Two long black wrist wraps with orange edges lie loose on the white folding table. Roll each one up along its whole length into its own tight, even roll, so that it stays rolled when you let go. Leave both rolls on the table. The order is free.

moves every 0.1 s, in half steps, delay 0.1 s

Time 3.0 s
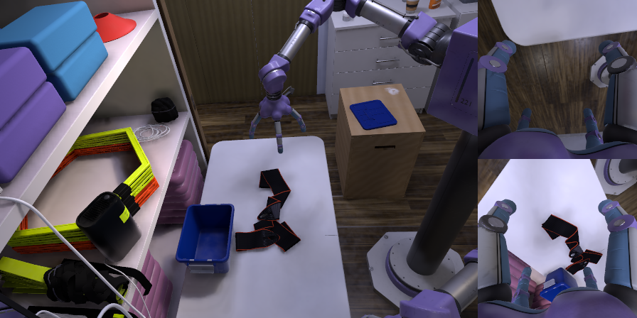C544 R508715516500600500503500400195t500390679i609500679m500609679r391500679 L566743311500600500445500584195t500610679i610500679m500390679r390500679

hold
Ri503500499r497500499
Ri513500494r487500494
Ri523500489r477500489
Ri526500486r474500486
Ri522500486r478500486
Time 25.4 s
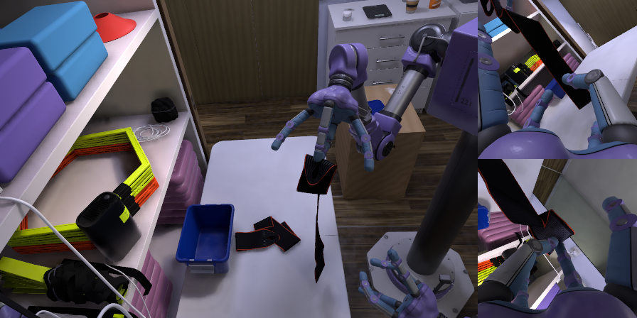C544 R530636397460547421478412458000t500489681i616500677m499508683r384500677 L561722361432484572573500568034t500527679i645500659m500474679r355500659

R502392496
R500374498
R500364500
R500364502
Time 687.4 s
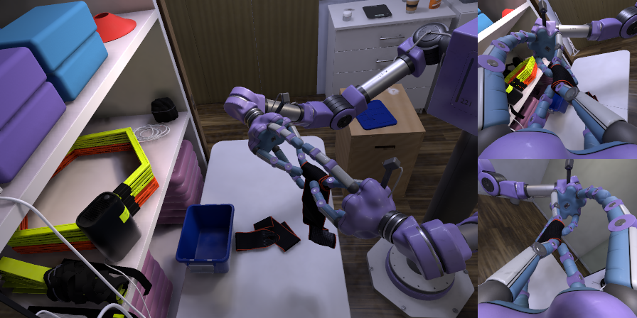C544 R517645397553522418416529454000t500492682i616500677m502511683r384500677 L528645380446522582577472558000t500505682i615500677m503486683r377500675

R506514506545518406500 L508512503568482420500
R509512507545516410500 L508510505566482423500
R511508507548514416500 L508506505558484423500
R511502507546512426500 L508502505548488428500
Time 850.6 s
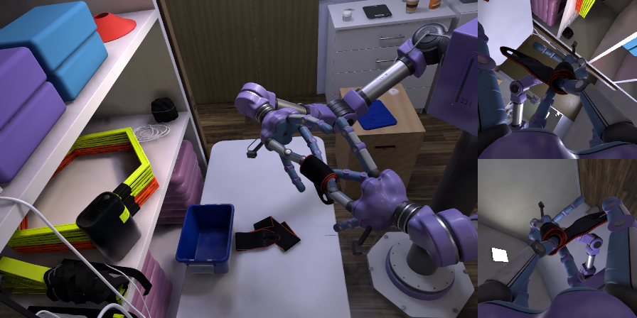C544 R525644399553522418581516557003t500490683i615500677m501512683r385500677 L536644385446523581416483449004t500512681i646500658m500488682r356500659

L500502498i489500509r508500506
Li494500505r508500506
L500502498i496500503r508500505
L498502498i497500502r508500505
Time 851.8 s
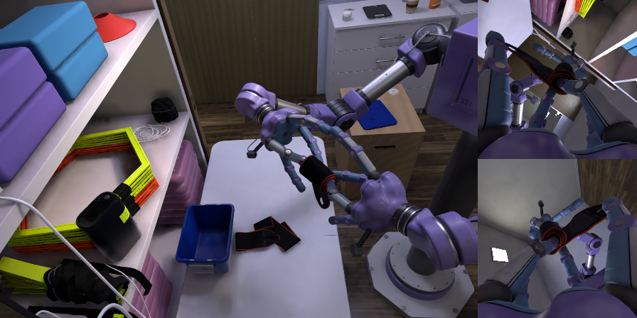C544 R525644399553521418581516557003t500490683i615500677m501512683r386500677 L536645384446522581416483449004t500512681i626500673m500488682r378500674

Lr506500503
hold
hold
hold
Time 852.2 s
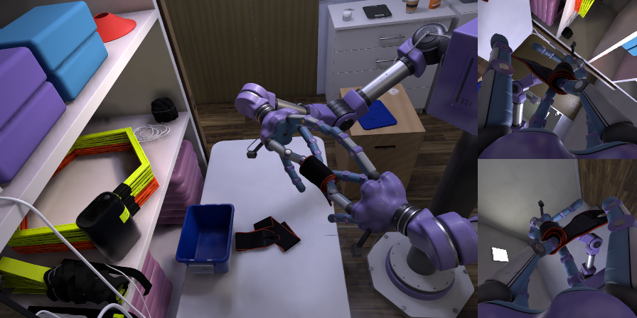C544 R525644399553521418581516557003t500490683i615500677m501512683r387500678 L536645384446522582416483449004t500512681i622500675m500488682r379500675

hold
hold
Lt500489494m500516491
Lt500491496i508500495m500513494r503500501
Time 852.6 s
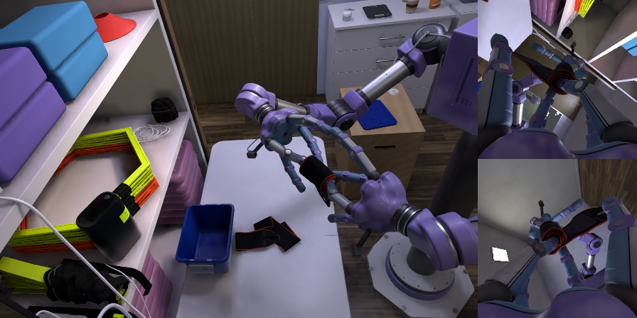C544 R525644399553521418581516557003t500490683i615500677m501512683r387500678 L536645384446522582416483449004t500512681i622500675m500488682r380500675

Lt500492496i510500493m500511494r498500499
Li511500492m500512494r494500497
Li510500493r493500496
Li510500493r494500497
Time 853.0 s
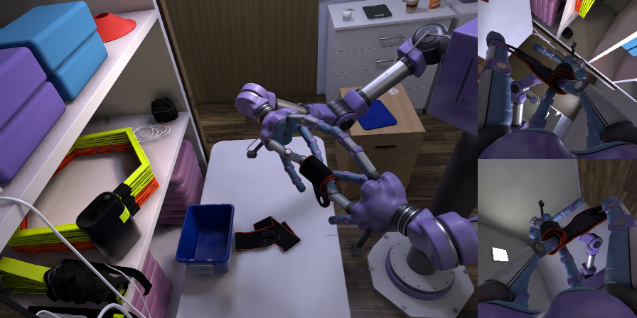C544 R525644399553521418581516557003t500490683i615500677m501512683r385500677 L536645384446522581416483449005t500512681i627500672m500488682r376500673

Lr495500497
hold
hold
hold
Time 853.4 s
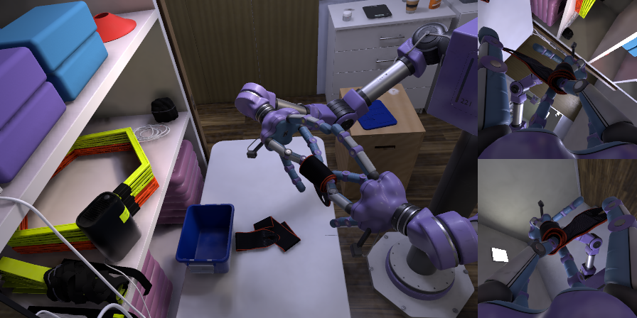C544 R525644399553522418581516557003t500490683i615500677m501512683r385500677 L536645384446523581416483449005t500512681i634500668m500488682r371500670

hold
hold
hold
hold
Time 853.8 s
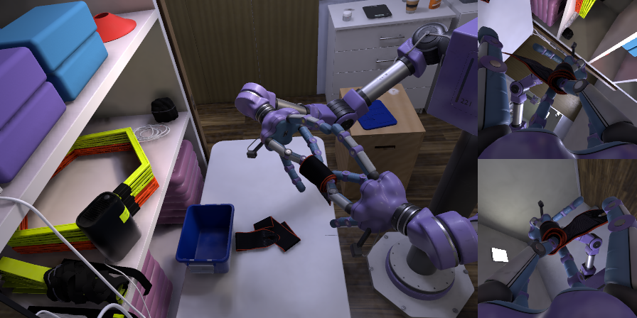C544 R525644399553522418581516557003t500490683i615500677m501512683r385500677 L536645384446523581416483449005t500512681i634500668m500488682r370500670

hold
hold
hold
R502496500513506483500 L500500502513496483500
R504494498525510462500 L500498506525490462500
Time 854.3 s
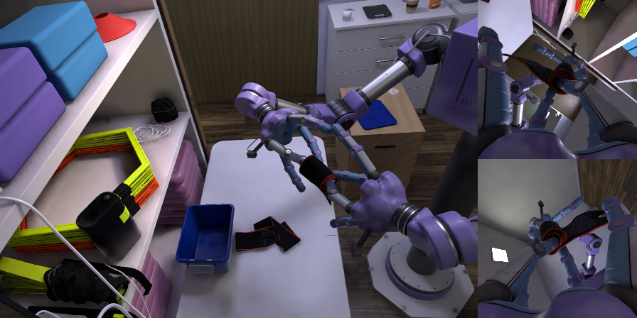C544 R525644399553522418581514557003t500490683i615500677m501512683r385500677 L536645384446523581416484449005t500512681i634500668m500488682r370500670

R502488498538514443500 L498492506538484443500t500491496
R500486496545518430500 L496486502547480430500t500490495i502500499m499514492r503500502
R496486494548520420500 L494484498556480425500i500500499m499515492r506500503
R494488494545520408500 L492486495566480423500t500489494i498500501m499517491r508500505
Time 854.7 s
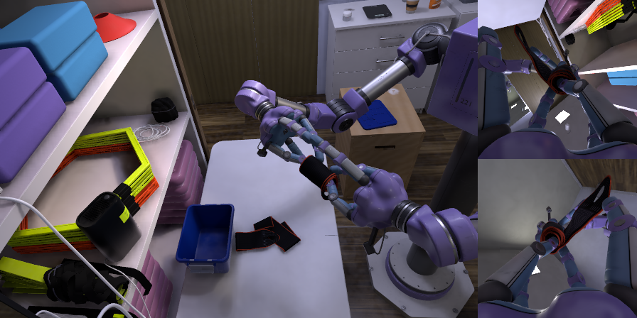C544 R526642399553521418582463544003t500490683i616500677m502512683r385500677 L535643384446522582427537442004t500511681i635500667m501487682r371500670

R489490493545520406500 L489488493568482420500t500488493i495500503m499518490r508500505
R487492491549516410500 L487490493564484419500i492500505r508500504
R487492491553514414500 L485492493560484419500i492500505
R487496491555514413500 L485494491558484417500i492500505
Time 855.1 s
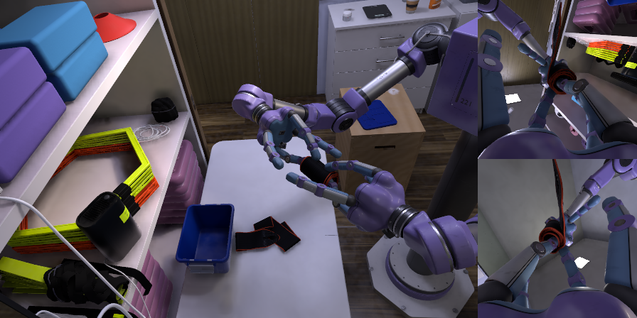C544 R523639397554514417540409511003t500490683i615500677m502512683r385500677 L533640383446514583474591467004t500511681i628500671m502488682r381500676

R487498491556516415500 L485498491556486415500i493500504r502500501
R485502489556514415500 L485502489556486415500
R485504489556514417500 L485506489554486418500t500488494r502500501
R487508491556516421500 L485506491548484418500i498500501
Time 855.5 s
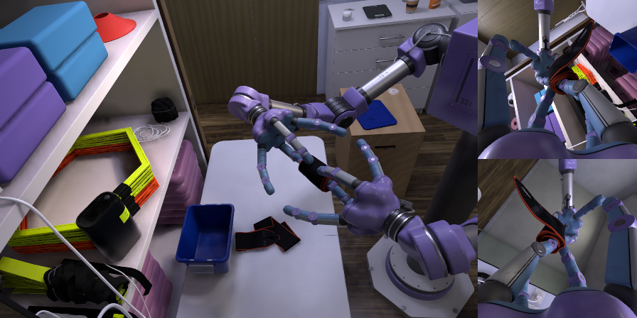C544 R520639395554514417478407470003t500490683i615500677m503513683r385500677 L530640381446514583535593507004t500511681i621500675m503488682r383500677

R489508493556516427500 L487508493544484418500
R492510495559516429500 L492508495542482418500
R494510494561518429500 L494512494542482416500i499500500
R496512496558520425500 L496514496546480416500
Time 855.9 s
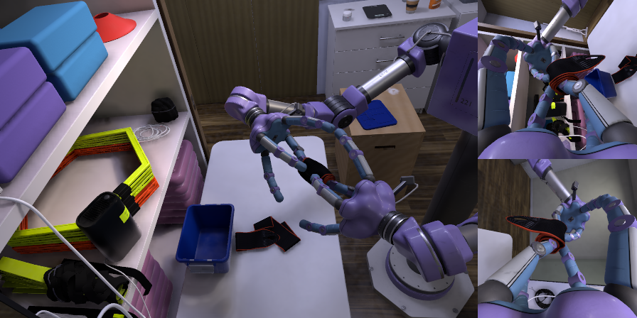C544 R518641394553520418432451445003t500490683i615500677m503513683r385500677 L527642379446520582578550539004t500511681i620500676m504488682r384500677

R496516498556522421500 L496518498552478418500i498500500
R500518500556522419500 L498520500554476418500i496499502
R504518502554522420500 L502518502552478418500i495499502
R504516502546518428500 L504516504546480428500
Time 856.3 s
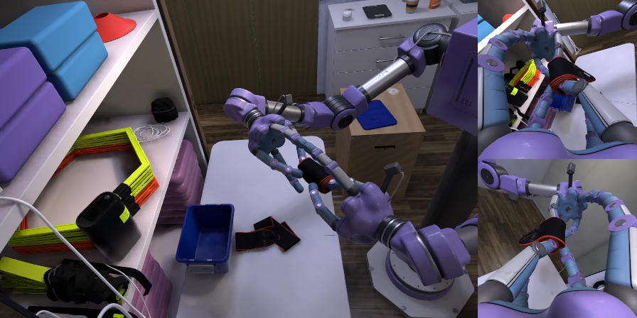C544 R517645394553522418416521451003t500490683i616501677m503513683r385500677 L527645378446522582580480557003t500511681i620501675m505488682r384500677

R504512502533514439500 L504514504542484445500
R504508502521510458500 L504510502529490466500
L502504500513496485500
L500500500504500496500
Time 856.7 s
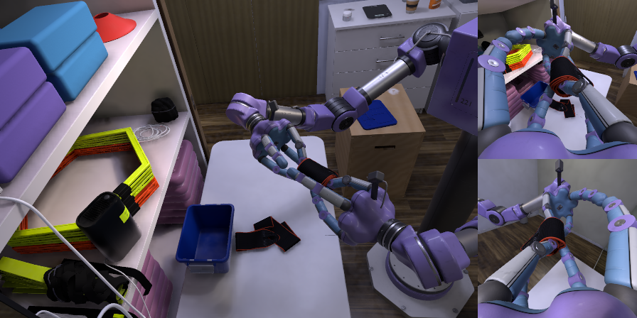C544 R518647394553519418427560467003t500490683i616500677m503513683r385500677 L528648379446520582561442554003t500511681i616500677m505488682r384500677

hold
hold
hold
hold
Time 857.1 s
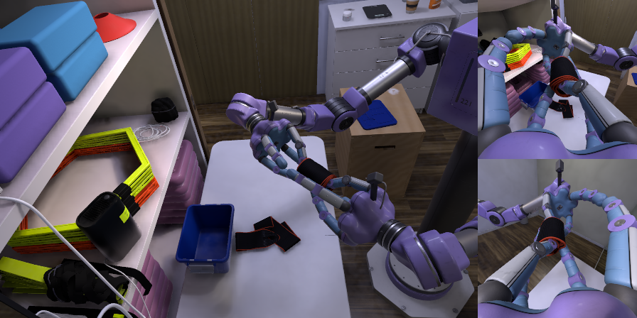C544 R518647395553519418428561467003t500490683i616500677m503513683r385500677 L528648379446519582560440553003t500511681i616500677m505488682r384500677

hold
hold
hold
hold
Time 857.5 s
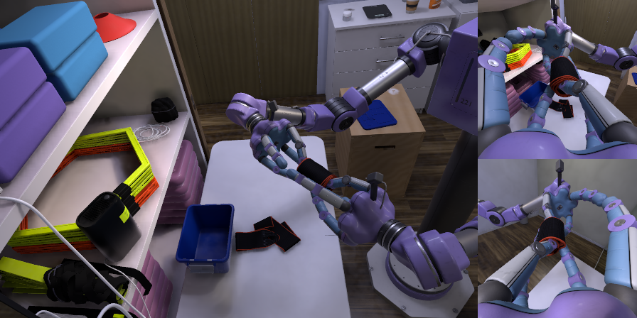C544 R518647395553519418428561467003t500490683i616500677m503513683r385500677 L528648379446519582560440553003t500511681i616500677m505488682r384500677

hold
hold
hold
hold
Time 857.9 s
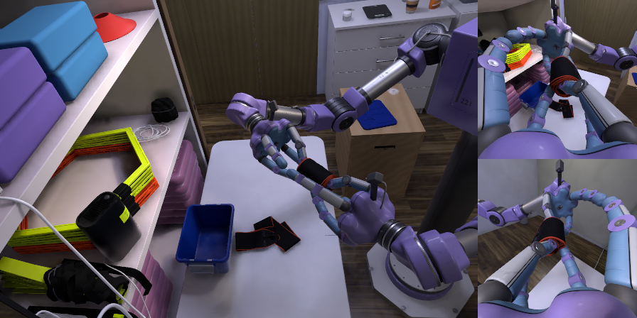C544 R518647395553519418428561467003t500490683i616500677m503513683r385500677 L528648379446519582560440553003t500511681i616500677m505488682r384500677

hold
hold
hold
hold
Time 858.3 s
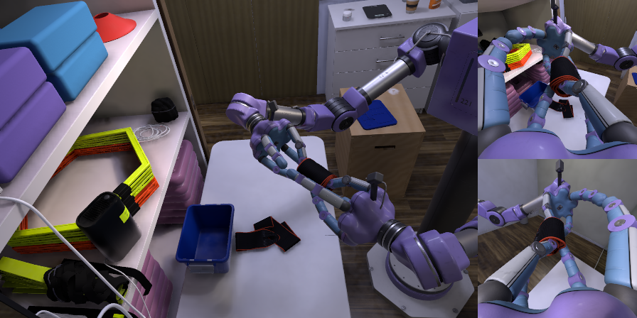C544 R518647395553519418428561467003t500490683i616500677m503513683r385500677 L528648379446519582560440553003t500511681i616500677m505488682r384500677

hold
hold
hold
hold
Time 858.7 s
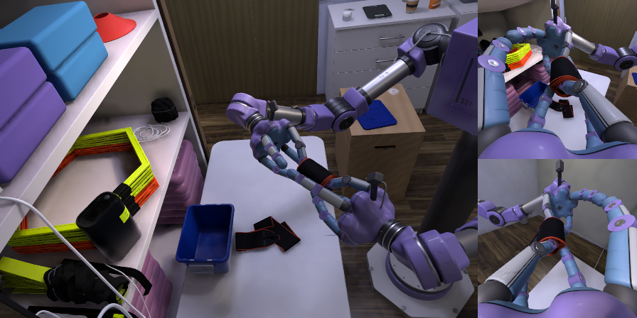C544 R518647395553519418428561467003t500490683i616500677m503513683r385500677 L528648379446519582560440553003t500511681i616500677m505488682r384500677

hold
hold
hold
hold
hold
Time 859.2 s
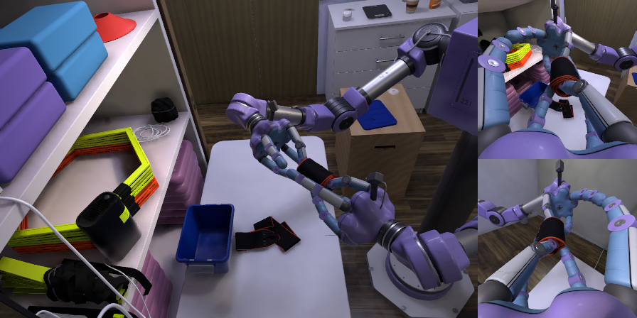C544 R518647395553519418428561467003t500490683i616500677m503513683r385500677 L528648379446519582560440553003t500511681i616500677m505488682r384500677

Rt500511494i505500498m497484491r495500498
Rt500500497i517500491m497496494r482500491
R500502500t500491497i517500490m497506496r476500486
Rt500488497i524500483m497510497r479500487
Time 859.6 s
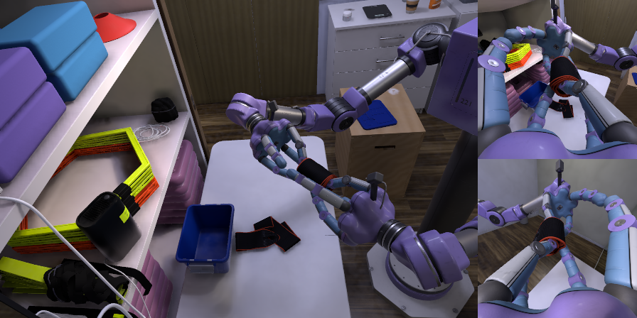C544 R518647395553519418428561467004t500490682i621500675m503513683r379500674 L528648379446519582560440553003t500511681i616500677m505488682r384500677

Rt500486498i516500489m498510497r485500489
Rt500492499i512500491m499506499r491500493
Rm500502500
Rm500500501
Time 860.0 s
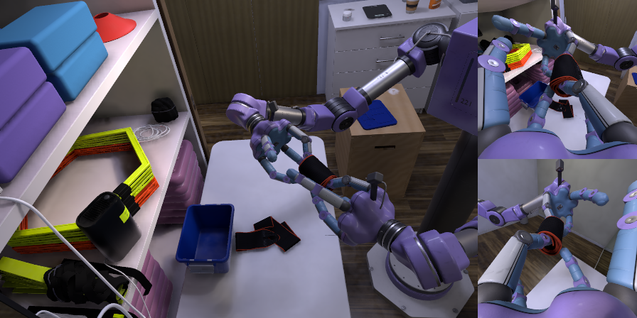C544 R518647395553519418428561467026t500476679i645500659m500522678r356500659 L528648379446519582560440553003t500511681i616500677m505488682r384500677

Ri501500499
Rt500501500
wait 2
R500498500
Rt500500501
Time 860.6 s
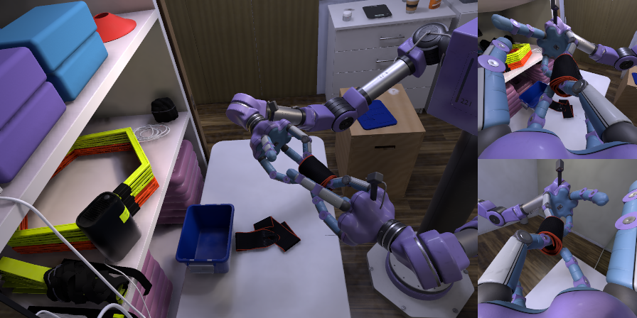C544 R518647395553519418428561467025t500477678i645500659m500522679r354500658 L528648379446519582560440553003t500511681i616500677m505488682r384500677

R500494498493496515500
R498490494485492533500t500501501
R497484490472488554500
R497482490457482572500
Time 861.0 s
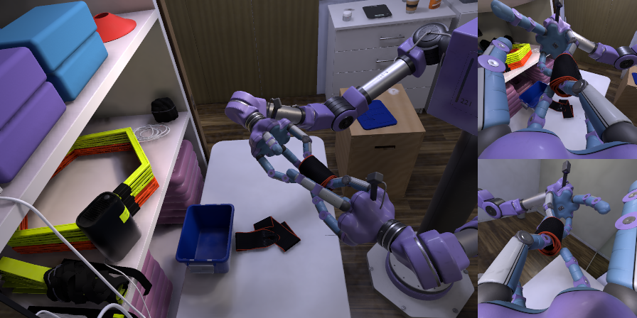C544 R518646394553521418420545460024t500478679i645500659m500522679r354500658 L528648379446519582560440553003t500511681i616500677m505488682r384500677

R499480492450480578500
R502482494448478580500
R504482496446480578500
R506484500442480575500
